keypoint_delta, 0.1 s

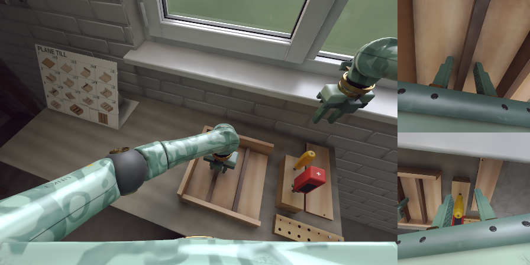R 390 443 361, 0 100 0, 100 0 0, 38. L 75 663 295, 0 100 0, 94 0 -33, 38. Base. Head 0 55. Camera 703, 0 82 57, 100 0 0

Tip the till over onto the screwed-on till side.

R500500500 L500506500500501501500501501 B500500500 E500500
